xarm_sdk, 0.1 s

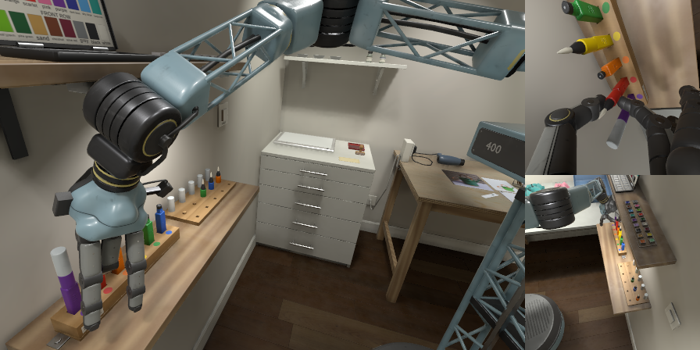R 915 89 116, 44 -13 -89, -63 66 -41, 16, tips 0 -21 175, 30 113 166, 0 18 177, -30 111 168. Base. Camera 644 451 443, -3 -91 -41, -100 0 7
arm.set_servo_cartesian([915.1, 89.5, 115.7, -155.5, 12.1, -131.0])
arm.set_gripper_position(90)
arm.move_thumb(0.0, -21.3, 174.9)
arm.move_index(30.3, 113.4, 165.8)
arm.move_middle(0.0, 18.1, 177.2)
arm.move_ring(-30.3, 110.8, 168.4)
base.move(0.0, 0.0, 0.0)

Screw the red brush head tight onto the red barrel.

arm.set_servo_cartesian([915.7, 88.6, 115.4, -161.1, 20.0, -151.3])
arm.set_gripper_position(2)
arm.move_thumb(0.0, -15.8, 173.4)
arm.move_index(30.3, 109.4, 168.8)
arm.move_middle(0.0, 8.6, 174.2)
arm.move_ring(-30.3, 109.7, 169.0)
